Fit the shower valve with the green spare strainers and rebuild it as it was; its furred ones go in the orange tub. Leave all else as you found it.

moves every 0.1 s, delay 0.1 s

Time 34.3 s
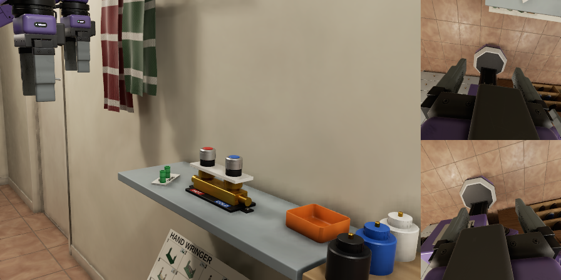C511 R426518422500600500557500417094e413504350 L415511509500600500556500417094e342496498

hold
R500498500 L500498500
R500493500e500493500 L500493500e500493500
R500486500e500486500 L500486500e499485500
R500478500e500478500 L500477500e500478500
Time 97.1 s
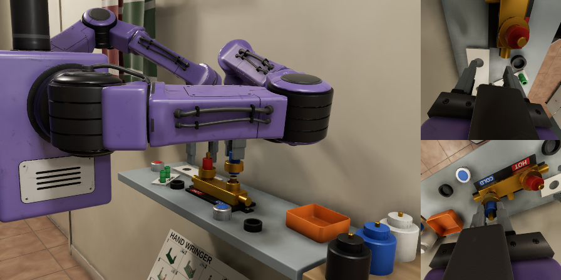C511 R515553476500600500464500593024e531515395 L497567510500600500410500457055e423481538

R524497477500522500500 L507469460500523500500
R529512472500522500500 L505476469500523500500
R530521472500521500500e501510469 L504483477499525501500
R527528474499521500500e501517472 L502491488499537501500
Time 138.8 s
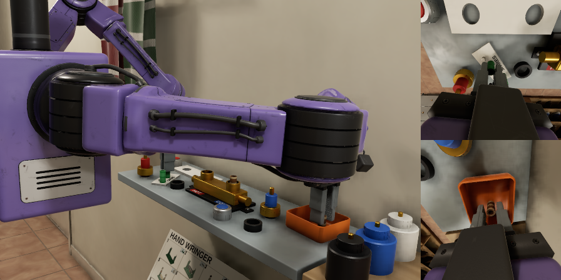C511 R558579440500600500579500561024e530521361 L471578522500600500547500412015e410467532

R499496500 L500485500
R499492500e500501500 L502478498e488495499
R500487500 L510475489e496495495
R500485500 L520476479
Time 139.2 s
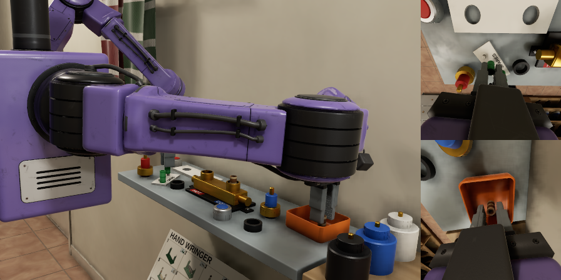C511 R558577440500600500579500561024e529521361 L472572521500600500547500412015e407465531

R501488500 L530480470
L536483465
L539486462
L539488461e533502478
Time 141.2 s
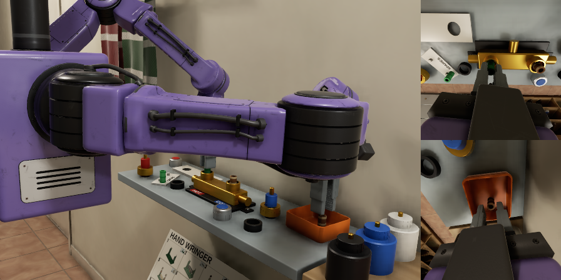C511 R558573440500600500579500561024e530519361 L500569496500600500547500412015e433468516

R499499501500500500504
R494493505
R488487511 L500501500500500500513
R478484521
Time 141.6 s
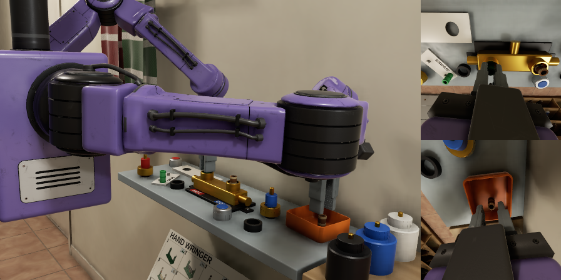C511 R557572441500600500579500561028e530518362 L499570496500600500547500412021e433468516

R470485528
R462488535e506494523
R458490538e506494527
R456493540e506496532 L500496501
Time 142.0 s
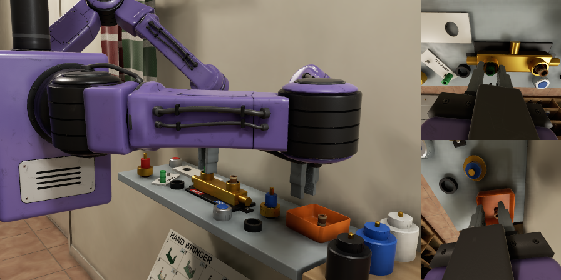C511 R545567451500600500579500561028e531516370 L499570496500600500547500412028e433468516

R456495540 L500491501
R456496540 L497484502
R457497539 L492481503
R460497536e500495536 L479487510e478491511
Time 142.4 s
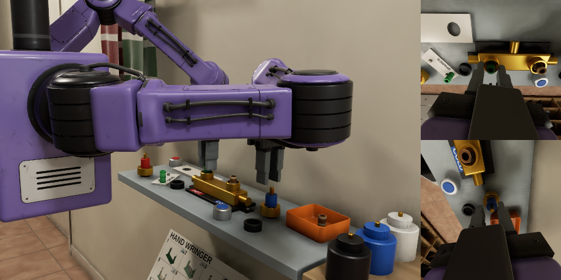C511 R529565465500600500579500561028e532512383 L499567497500600500547500412028e430466516

R464498532 L466498518
R473499524 L455509526
R481500518 L450515528
R489500509 L452517526e467496520
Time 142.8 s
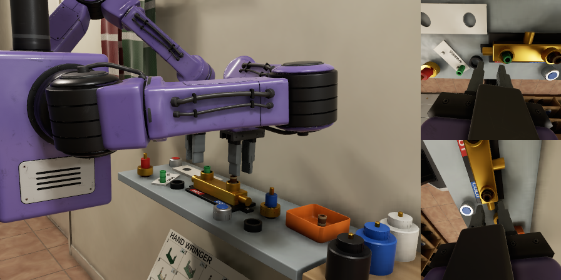C511 R517565475500600500579500561028e531511393 L486566503501600500547500412028e418463522

R495500504 L457516522
L467513517
L477510512
L487506507
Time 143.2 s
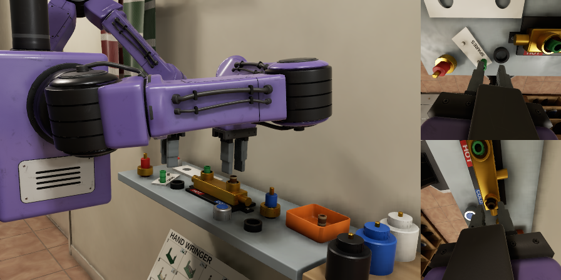C511 R515565477500600500579500561028e531511394 L472572510501600500547500412028e409462527

R501500499500499500500
hold
hold
hold
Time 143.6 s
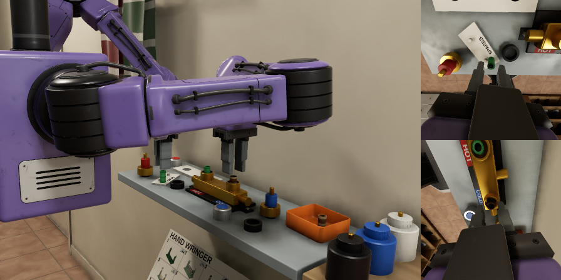C511 R515565476500600500579500562028e531511394 L469573511500600500547500412028e409462527

R500507500 L500507500
R500514500 L501514499
R500516500e501512500 L501516499
R500512500 L501512499
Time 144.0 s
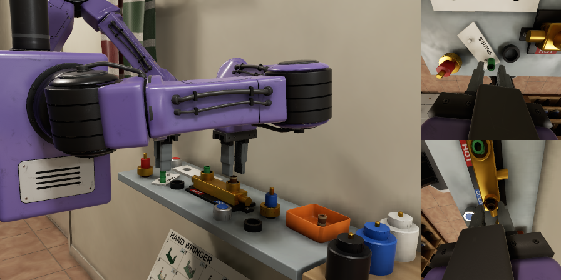C511 R515568476500600500578500562028e531513394 L469576511500600500547500412028e412463527

R500506500 L500506500500499500500
hold
hold
hold
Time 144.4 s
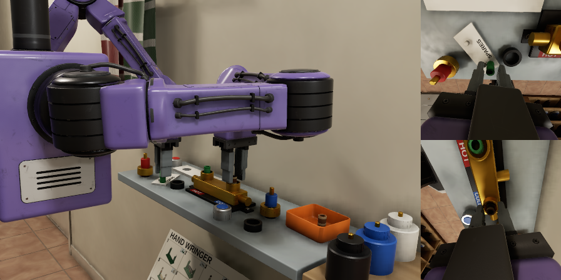C511 R515570476500600500578500562028e531514394 L470578511500600500548500412028e413463527

R500501500500500501484 L500500500500500500484
hold
hold
hold
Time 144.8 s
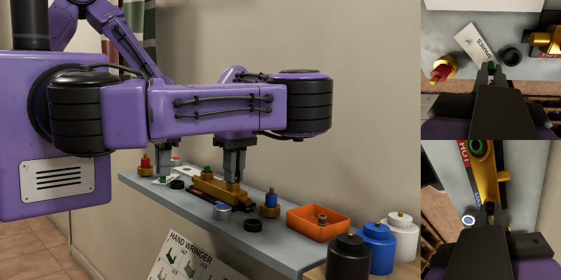C511 R515570476499600500578501562015e531514394 L470578511500600500548500412015e413463527

R500498500 L500498500
R500494500500501500495 L500494500500500500496
R500487500 L501487500
R500478500 L501478499e485496502
R503471497 L509473493
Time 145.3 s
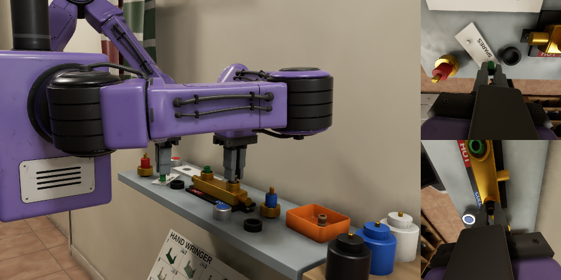C511 R515568476499600500579501561015e531512394 L470575511500600500548500412015e410462526

R509467492 L520473483
R521473482e500488481 L533477472
R535486470e502501469 L543482463
R545499461e502509461 L549486459
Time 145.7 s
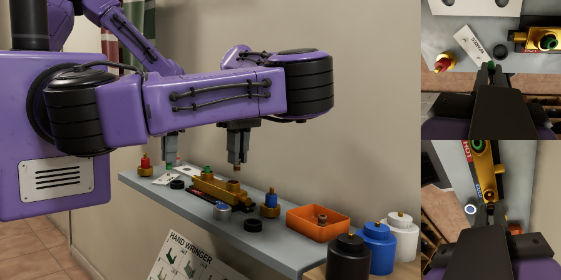C511 R519557473499600500579500561015e531508388 L478566505500600501548501412015e415461522

R549507457e500511458 L550490458
R549511457e498512460 L550492458
R548513459e497515464 L550493458
R545514461 L548495460
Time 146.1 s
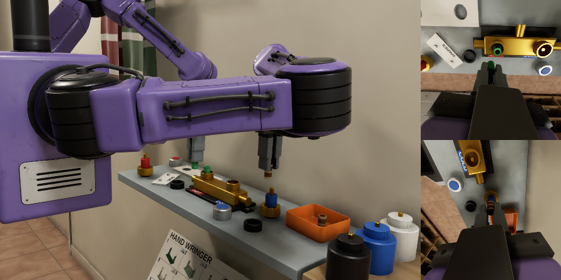C511 R537559459499600500579501561015e532512374 L496562491499600501548501412015e430464512

R540516465 L544498463
R532516471500500499500 L536500470
R522514480 L526502478
R512510489 L516502488
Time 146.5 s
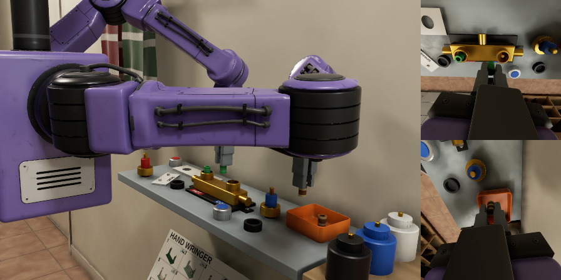C511 R552565447499600500579501561015e531516365 L512561478499600501548501412015e442470503

R505505496 L507502495
hold
hold
R500500500 L500500500
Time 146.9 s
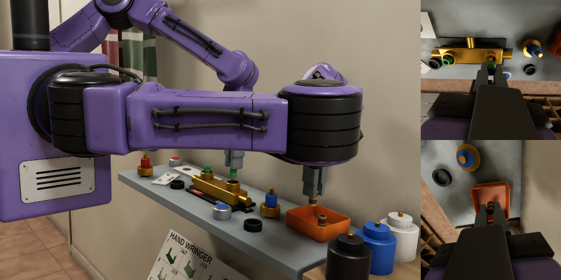C511 R554567445500600500579500561015e530516365 L515562476500600500548500412015e443471502

hold
R500505500 L500503500
R499515499 L500509500
R499523499e500512499 L500514501500501500500e505508504
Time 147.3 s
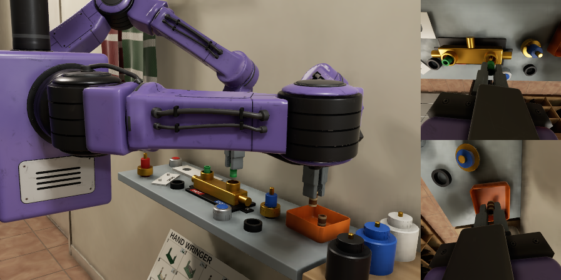C511 R554569445500600500579500561015e530517365 L515563476500600500548500412015e444471502

R500527499e500514499 L500517500e506509504
R501524500 L500516500e506508503
R500518500 L500514500e505505500
R499510500 L500510500e503504499
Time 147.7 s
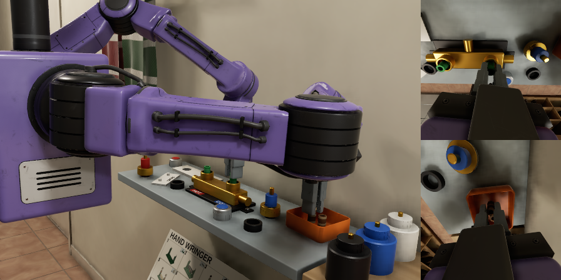C511 R554578445500600500579500561015e530521364 L515569476500600500547500412015e446474503

R499505500 Le501502499
R500501500500500500510 L499502500500500500513
R500500500500499500509
hold
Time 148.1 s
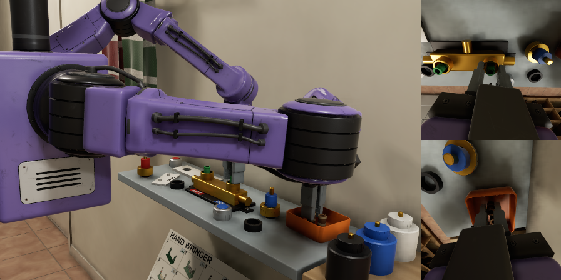C511 R554579445500600500579500562025e530522364 L515570476500600500547500412028e446475503

R500500500500500500500
R500498500 L500497500
R500496500 L500494500
R500490501500497500500 L499488501500498500500
R499484501500491500500 L497482503500495500500
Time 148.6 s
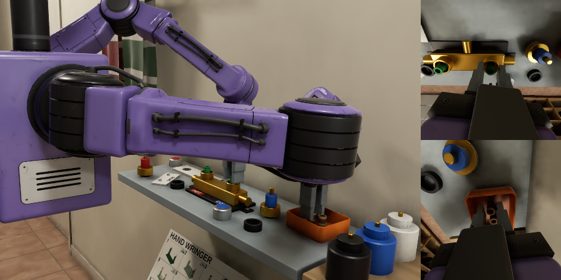C511 R554578445500600500579500562024e530521364 L515569476500600500547500412028e445474503

R495479504500486500518 L489480510500492500514
R486478510500483500500 L477485521500491500500
R476480519500482500500 L466492532500491500500
R468483526500482500500e504496517 L459497540499491500500e466479526
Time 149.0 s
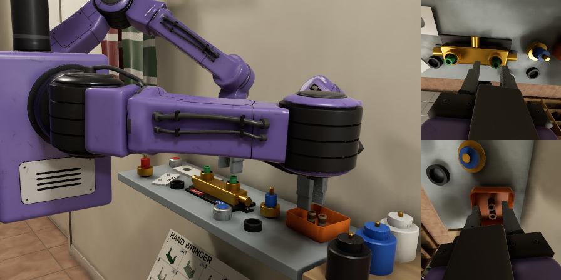C511 R551571447499600500567500574042e531518366 L510563481500600500555500416042e438467505

R466487528500483500500e504498520 L455499543499491500500e463482528
R468491526500483500500e504499520 L454501544500491501500e461484528
R474495520500483500500e503499516 L454502544500491501500
R480496515500482500500e503501514 L454502543500491501500
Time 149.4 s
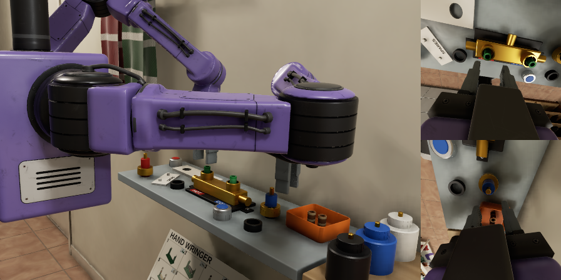C511 R539567456500600500549500587042e532517373 L493563495500600500564499423042e424461515

R487498510500486500500 L454503543500490501500
R493499505500492500500 L454503544501490501500
L454504544501491501500e456496516
L454503544501491501500e455499516
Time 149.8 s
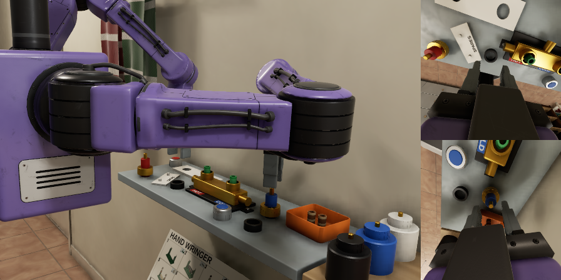C511 R535566459500600500536500593042e532518375 L476564510500600499573499431042e408458521

L456504542501491500500
L460503538501491500500
L468503531500491501500
L476502524500491501500
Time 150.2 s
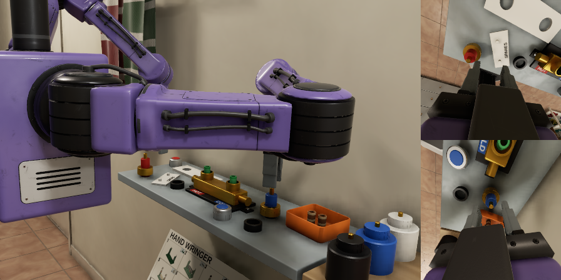C511 R535566459500600500536500593042e532518375 L460565523501600500580499440042e393458525

L485502516501492501500
hold
L497500503
hold
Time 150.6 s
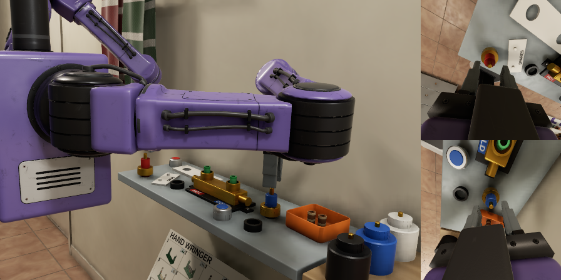C511 R535566459500600500536500593042e532518375 L455566528500600500585500447042e390458524

hold
hold
R500508500 L500508500
R501516500 L500516500e510505507
R501522500 L500522500
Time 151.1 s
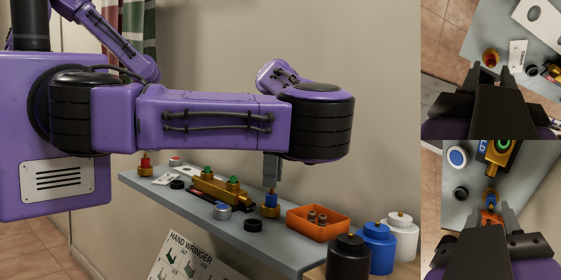C511 R535567459500600500536500593042e532519375 L455567529500600500585500447042e392458525

R501522500 L500522500
R500518500 L499518500
R499512500 L499512500
R500506500 L500506500500500500500
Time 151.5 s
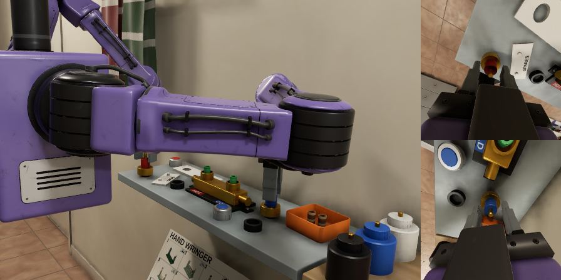C511 R535575459500600500536500593042e532522375 L455575529500600500585500447042e396460527

L500502500
hold
hold
R500500500500500500460 L500500500500500500460
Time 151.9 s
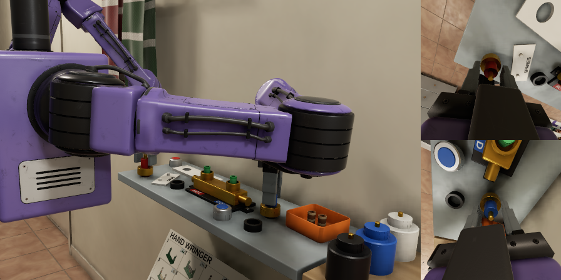C511 R535576459500600500536500593042e532522375 L455576529500600500585500447042e397460527

R500500500500500500460 L500500500500500500460
R500500500500500500460 L500500500500500500475
R500500500500500500490
R500498500500500500490 L500498500500497500500
